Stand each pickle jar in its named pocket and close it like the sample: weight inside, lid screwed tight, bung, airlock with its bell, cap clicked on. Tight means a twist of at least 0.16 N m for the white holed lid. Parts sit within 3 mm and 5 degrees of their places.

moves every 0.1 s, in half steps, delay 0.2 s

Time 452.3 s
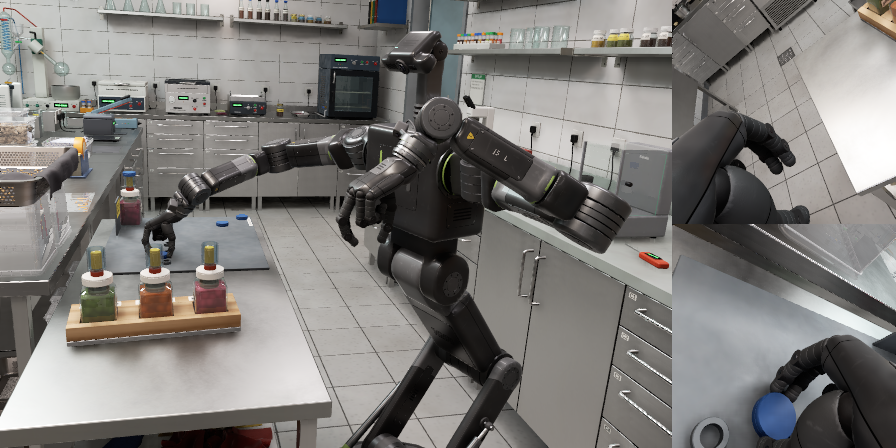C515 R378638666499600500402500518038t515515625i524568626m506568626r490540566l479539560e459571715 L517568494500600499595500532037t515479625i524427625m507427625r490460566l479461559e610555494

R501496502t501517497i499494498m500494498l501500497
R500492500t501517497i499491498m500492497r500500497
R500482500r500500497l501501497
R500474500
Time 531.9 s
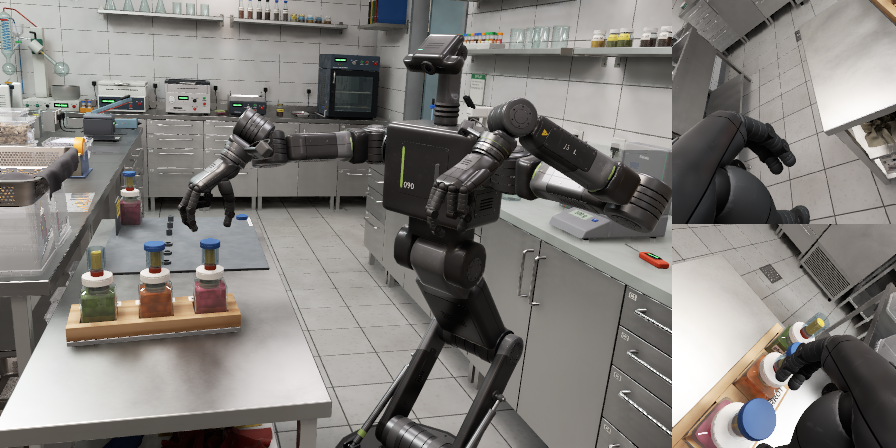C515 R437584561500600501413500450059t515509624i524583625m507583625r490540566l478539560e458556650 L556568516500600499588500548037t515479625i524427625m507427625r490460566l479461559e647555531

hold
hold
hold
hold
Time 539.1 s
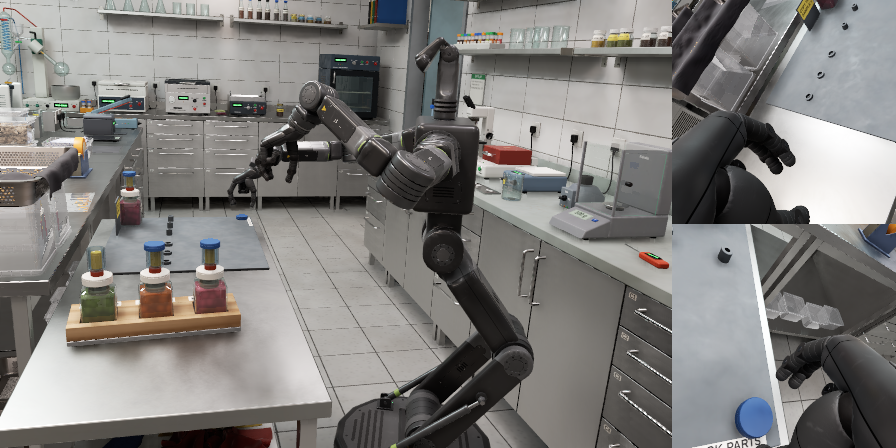C515 R421626785500600500406500535061t515509624i524584625m507585625r490540566l478539560e521575795 L468568617499600499593500464037t515479625i524427625m507427625r490460566l479461559e539555557

hold
hold
hold
hold
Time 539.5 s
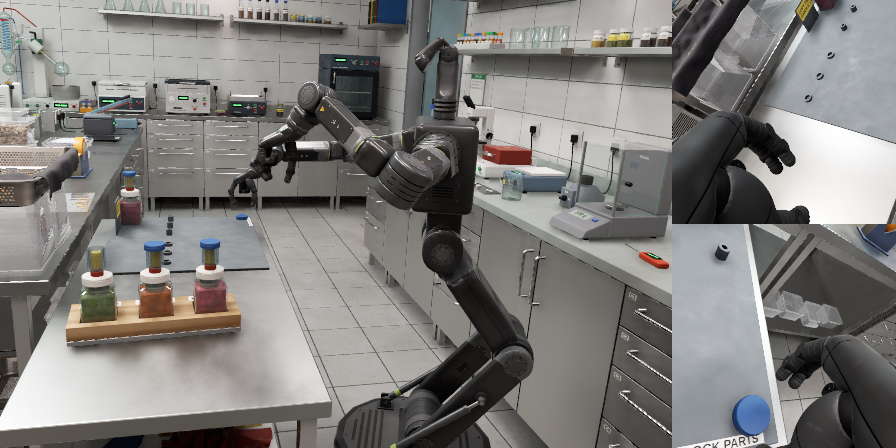C515 R421626784500600500406500535061t515509624i524584625m507585625r490540566l478539560e522575795 L468568617500600500593500464037t515479625i524427625m507427625r490460566l479461559e538555557

hold
hold
hold
hold
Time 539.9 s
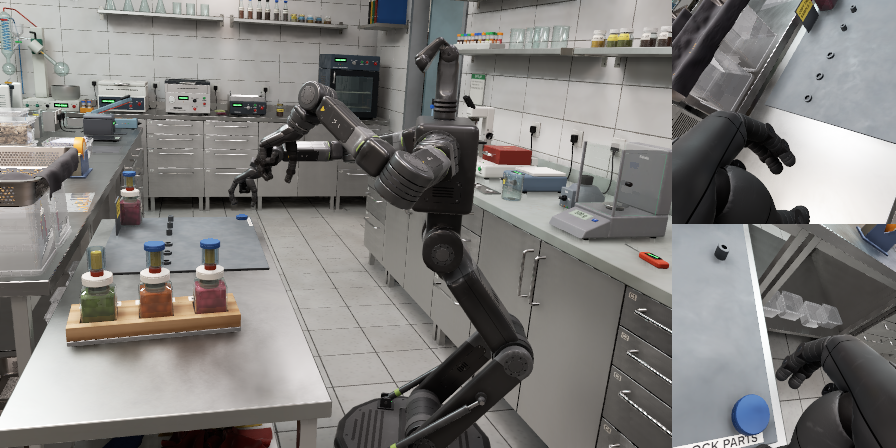C515 R422626785500600500406500535061t515509624i524584625m507585625r490540566l478539560e522575795 L468568617499600500593500464037t515479625i524427625m507427625r490460566l479461559e539555557

hold
hold
hold
hold
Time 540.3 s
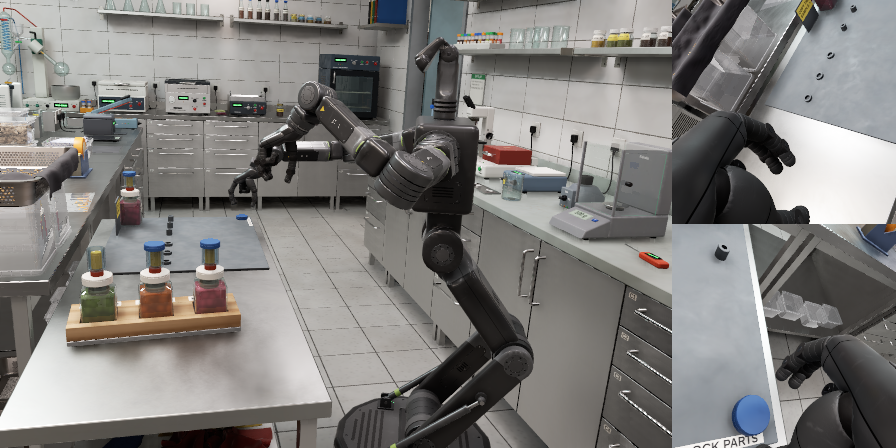C515 R421626785500600500406500535061t515509624i524584625m507585625r490540566l478539560e522575795 L468568617500600500593500464037t515479625i524427625m507427625r490460566l479461559e539555557

hold
hold
hold
hold
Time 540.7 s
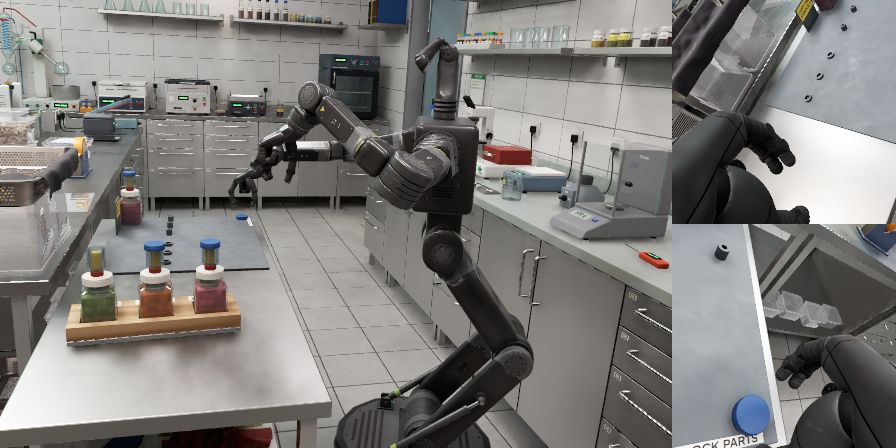C515 R421626785500600500406500535061t515509624i524584625m507585625r490540566l478539560e522575795 L468568617499600500593500464037t515479625i524427625m507427625r490460566l479461559e539555557

hold
hold
hold
hold
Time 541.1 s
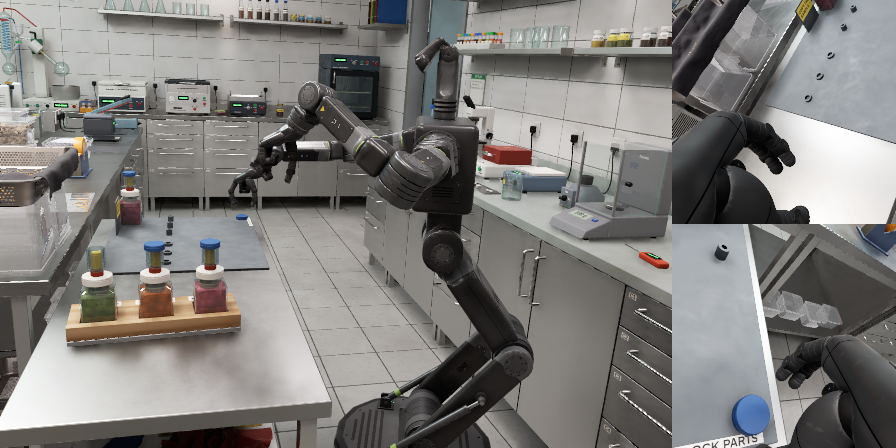C515 R421626785500600500406500535061t515509624i524584625m507585625r490540566l478539560e522575795 L468568617499600500593500464037t515479625i524427625m507427625r490460566l479461559e539555557

R497514497
R494526494
R494526495
hold
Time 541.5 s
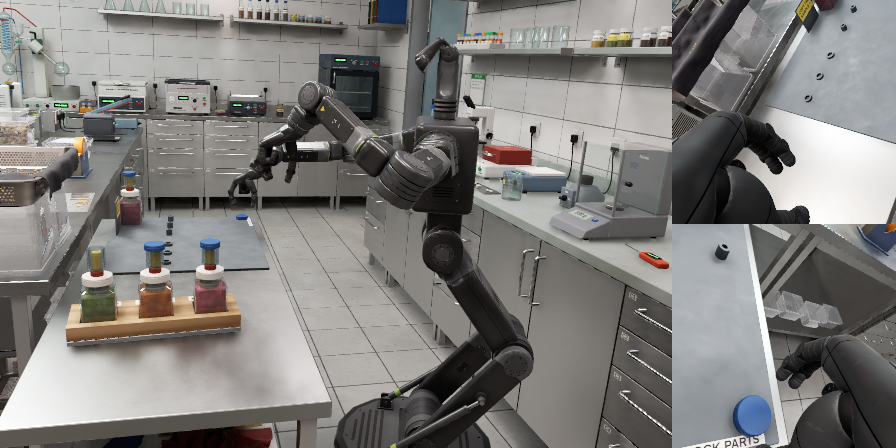C515 R421628784500600500406500535061t515509624i524584625m507585625r490540566l478539560e521575795 L468568617499600500593500464037t515479625i524427625m507427625r490460566l479461559e539555557

hold
hold
hold
hold
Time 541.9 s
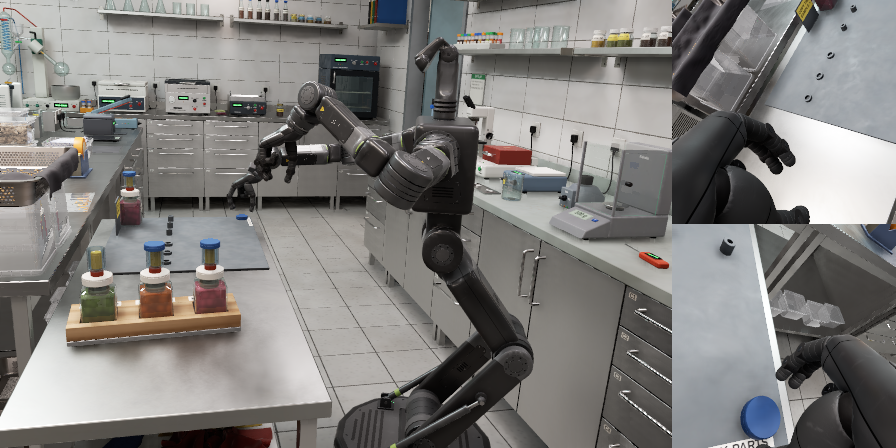C515 R420631784500600500406500535061t515509624i524584625m507585625r490540566l478539560e521577793 L468568617500600500593500464037t515479625i524427625m507427625r490460566l479461559e539555557

hold
hold
hold
hold
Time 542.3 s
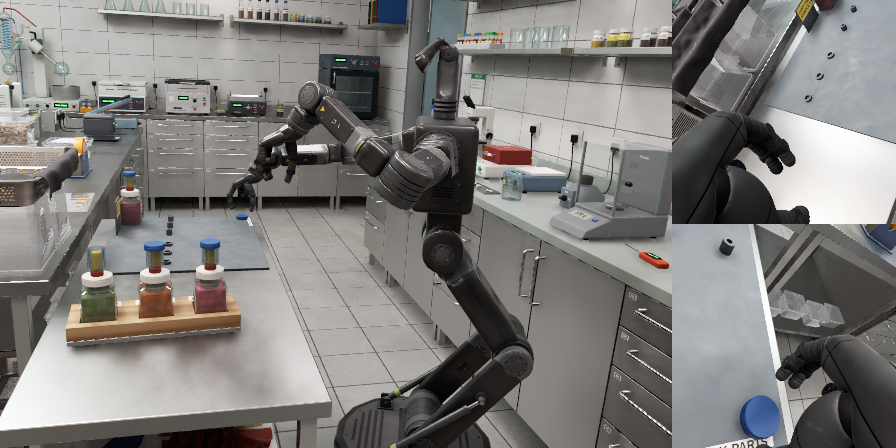C515 R420630784500600500406500535061t515509624i524584625m507585625r490540566l478539560e521577793 L468568617499600500593500464037t515479625i524427625m507427625r490460566l479461559e539555557

hold
hold
hold
hold
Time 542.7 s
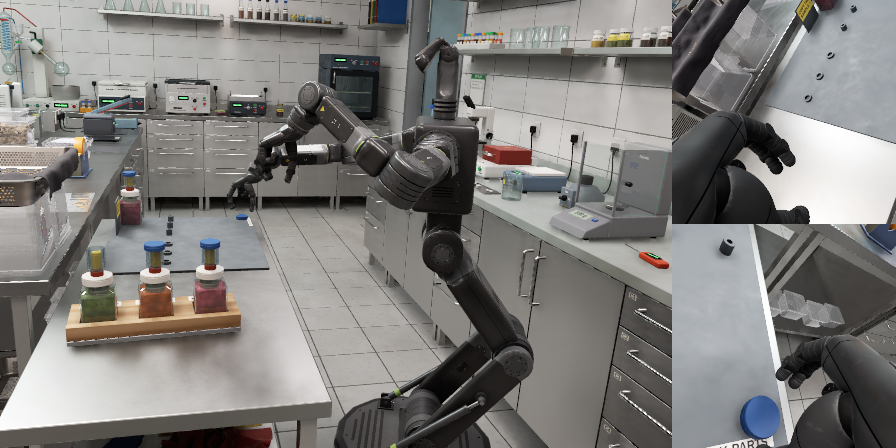C515 R420630784500600500406500535061t515509624i524584625m507585625r490540566l478539560e521577793 L468568617499600500593500464037t515479625i524427625m507427625r490460566l479461559e539555557

hold
hold
hold
hold
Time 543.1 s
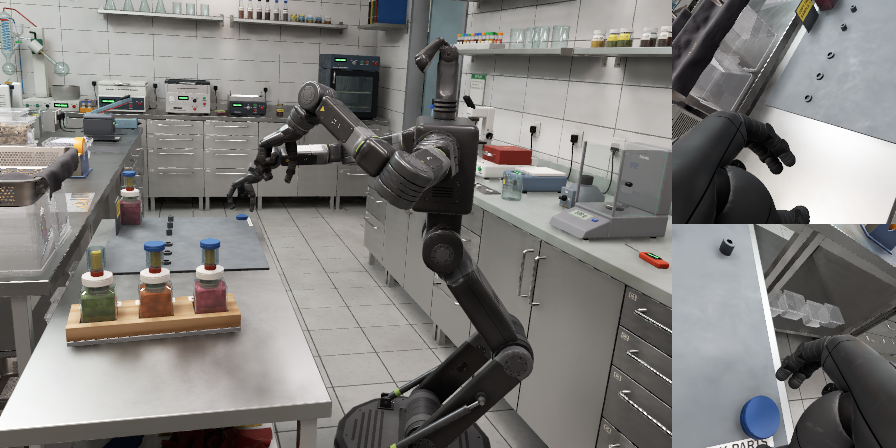C515 R420630784500600500406500535061t515509624i524584625m507585625r490540566l478539560e521577793 L468568617499600500593500464037t515479625i524427625m507427625r490460566l479461559e539555557

hold
R502516501498500499500
R502534501
R502540501
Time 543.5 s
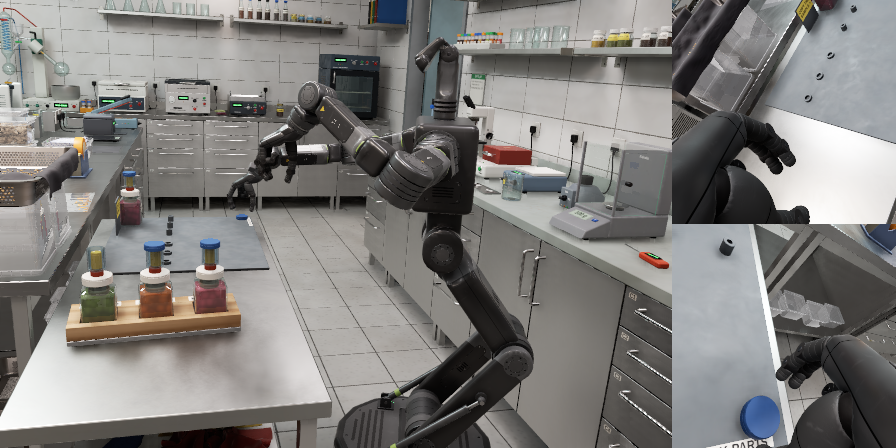C515 R420631784500600500406500535061t515509624i524584625m507585625r490540566l478539560e521577793 L468568617499600500593500464037t515479625i524427625m507427625r490460566l479461559e539555557

R502532499
R502518499
hold
hold
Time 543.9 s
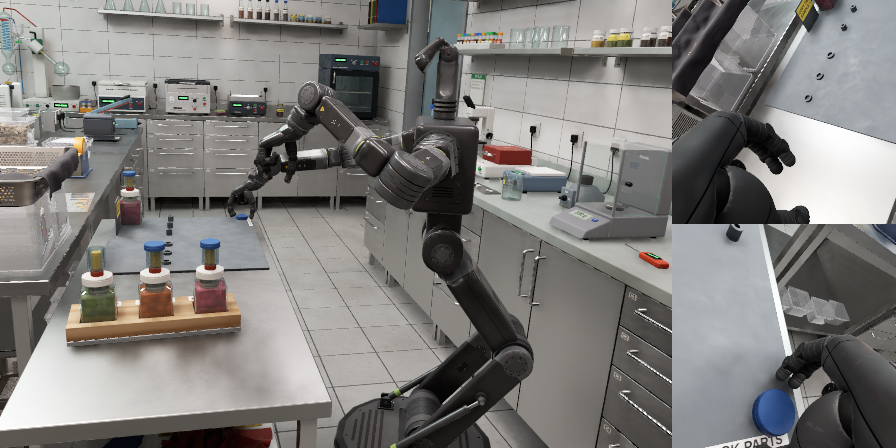C515 R420637784501600499406501535061t515509624i524584625m507585625r490540566l478539560e520579792 L468568617500600500593500464037t515479625i524427625m507427625r490460566l479461559e538555557

hold
hold
R503500503
Rm499500501
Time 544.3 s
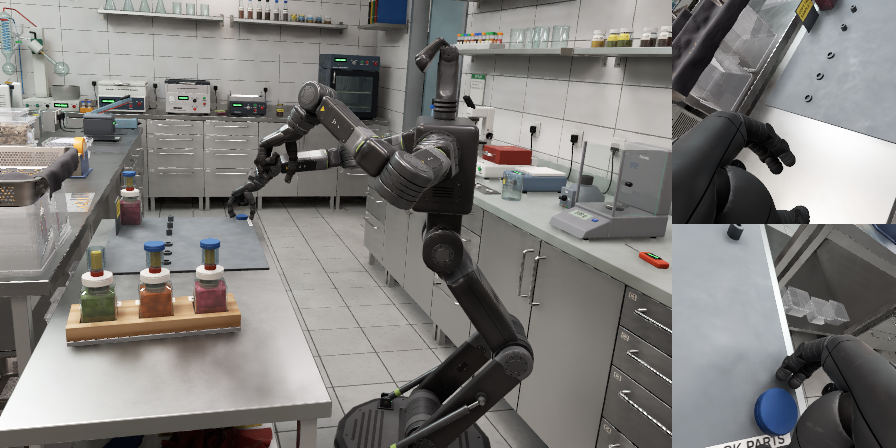C515 R420638784500600499406500535061t515509624i524584625m507585625r490540566l478539560e520580792 L468568617499600500593500464037t515479625i524427625m507427625r490460566l479461559e539555557

hold
hold
R503502503
hold
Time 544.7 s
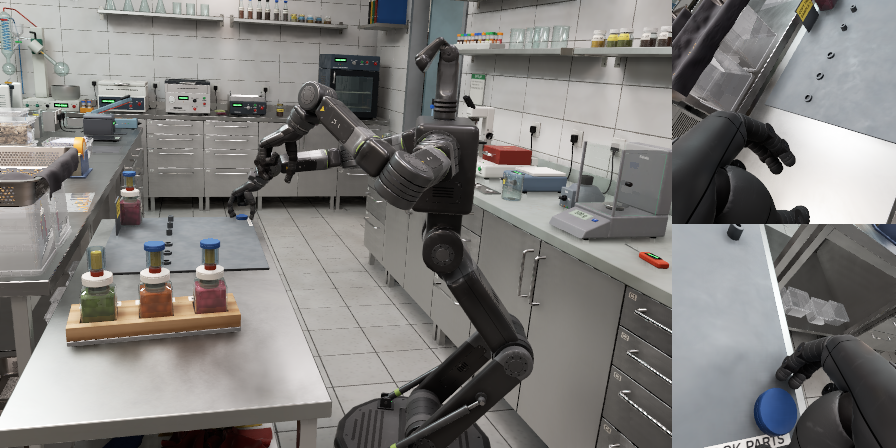C515 R420638784500600500406500535061t515509624i524584625m506585625r490540566l478539560e520580792 L468568617499600500593500464037t515479625i524427625m507427625r490460566l479461559e539555557

hold
hold
hold
Rt500502500i500499500m500499500
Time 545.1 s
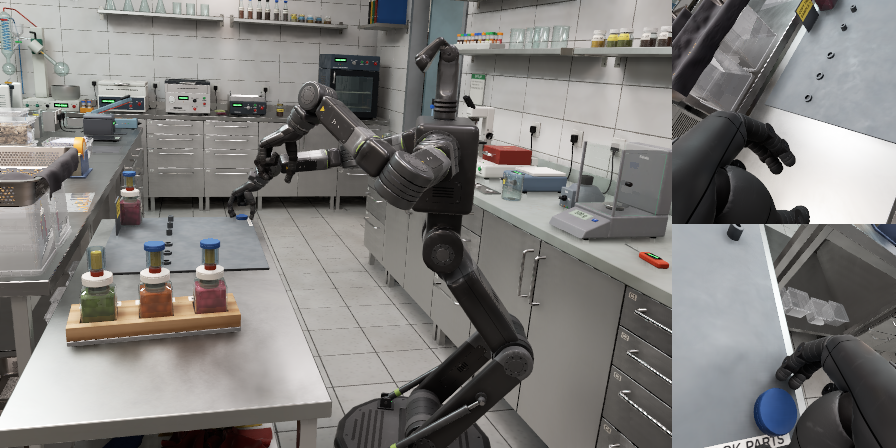C515 R420638784500600500406500535061t515509624i524584625m506585625r490540566l478539560e520580792 L468568617499600500593500464037t515479625i524427625m507427625r490460566l479461559e539555557

R503500503t500506500i500495500m500495500
hold
Rt500505500i500495500m500495500
Rt500504500i500495500m500495500
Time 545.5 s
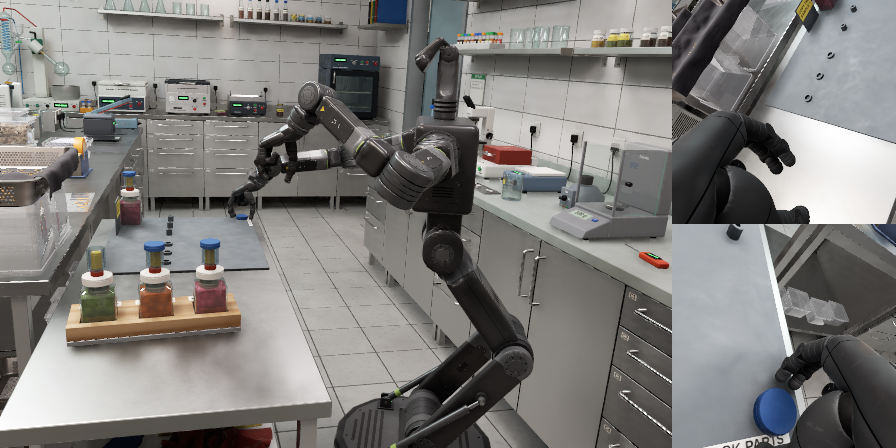C515 R420638784500600500406500535055t515512624i524581625m506583625r490540566l478539560e520580792 L468568617500600500593500464037t515479625i524427625m507427625r490460566l479461559e538555557

Rt500504500i500495500m500495500
Rt500504500i500495500m500495500
Rt500504500i500495500m500495500
Rt500503500i500495500m500495500
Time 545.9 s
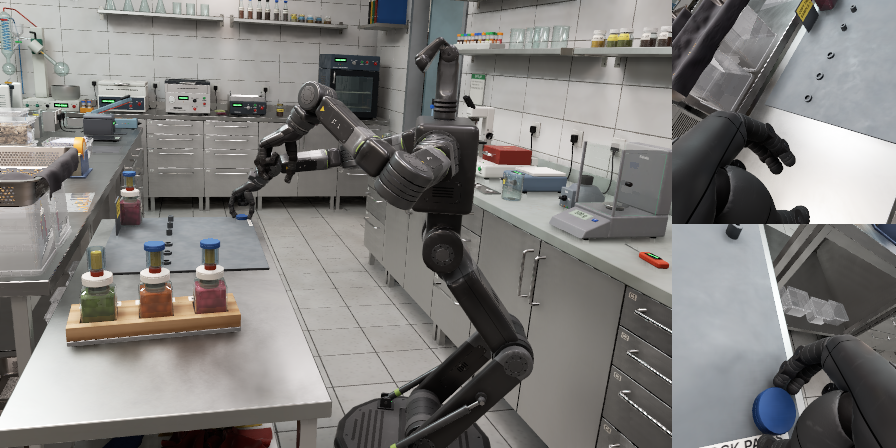C515 R420638784500600500406500535044t515517624i524575625m506578625r490540566l478539560e520580792 L468568617500600500593500464037t515479625i524427625m507427625r490460566l479461559e538555557

Rt500499500i500498500m500495500
Ri499500500m500495500
Rt500502500i499498500m500499500
Rt500509499i499495499m500499499r500500499l501500499
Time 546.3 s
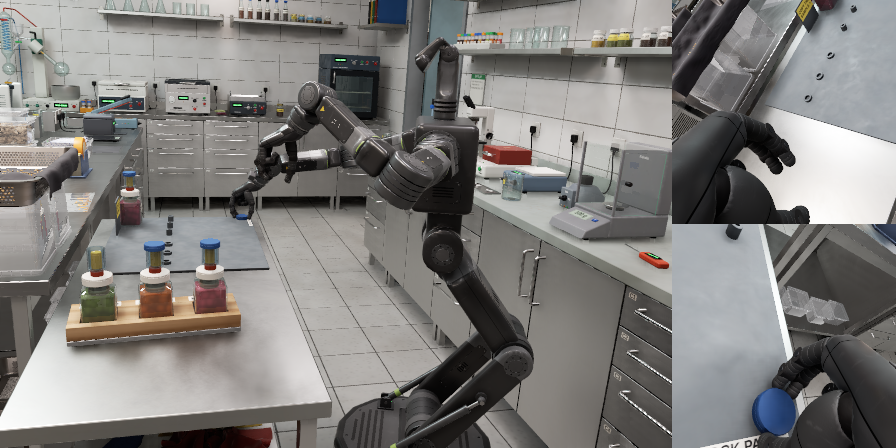C515 R420638784500600500406500535039t515518624i524573626m506573625r490540566l478539560e520580792 L468568617499600500593500464037t515479625i524427625m507427625r490460566l479461559e538555557

Rt501515498i500493499m500497499r500500497l501500497
R502496499t501515497i500492498m500494498
R502490499t501515497i499491498m500493498r500500497l501500497
R502482499r500500497
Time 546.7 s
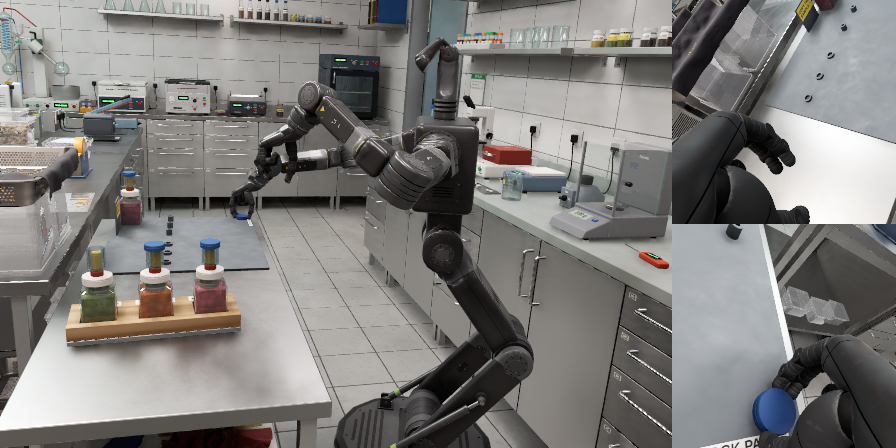C515 R420638784500600499406500535037t515520624i524572625m506572625r490540564l479540558e520580792 L468568617499600500593500464037t515479625i524427625m507427625r490460566l479461559e538555557

R502474501l500500498
R502466501r500500497l500500498
R502462501
R502472501r500501497l500501498
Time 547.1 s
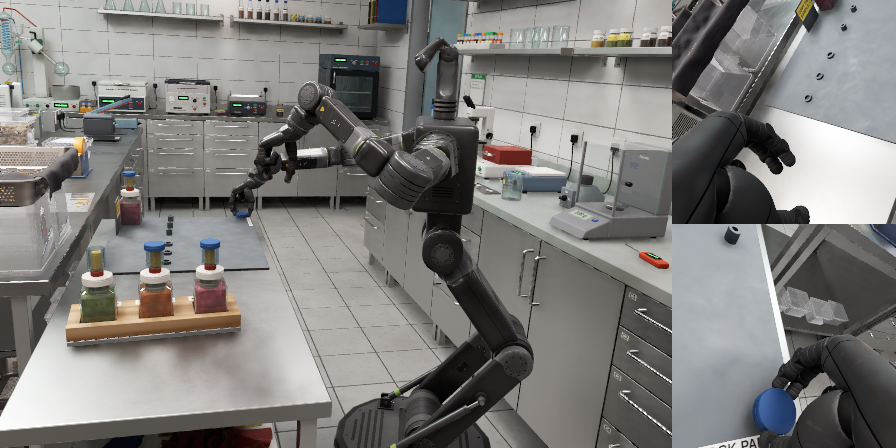C515 R421635784500600500406501535036t515520624i524572625m506572625r490540561l479540555e521579792 L468568617500600500593500464037t515479625i524427625m507427625r490460566l479461559e539555557

hold
hold
Rr500501498l500501498
hold
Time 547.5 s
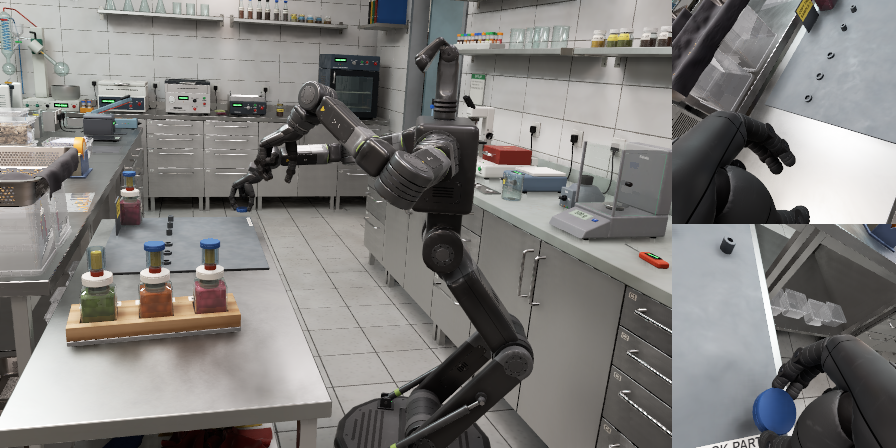C515 R421631784500600500406501535036t515520624i524572625m506572625r490540558l478541553e521577794 L468568617499600500593500464037t515479625i524427625m507427625r490460566l479461559e539555557

hold
Rr500502499
R502496501
hold
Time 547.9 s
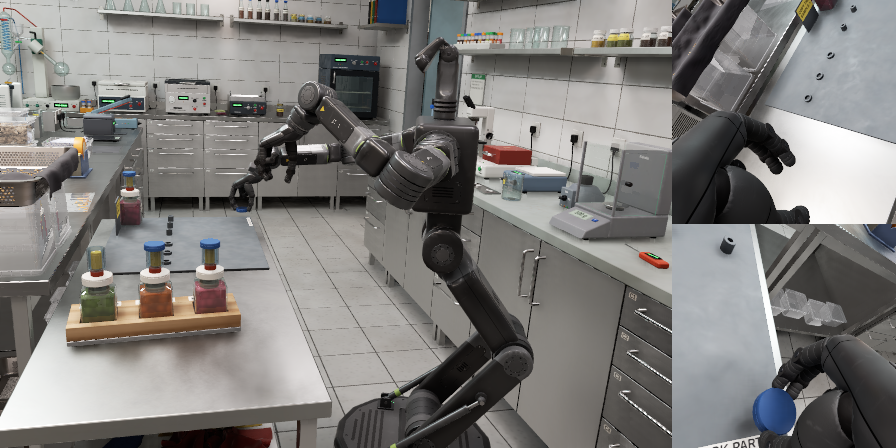C515 R421631784500600499406501535036t515520624i524572625m506572625r490541556l478542551e521577794 L468568617500600500593500464037t515479625i524427625m507427625r490460566l479461559e539555557

hold
hold
hold
hold
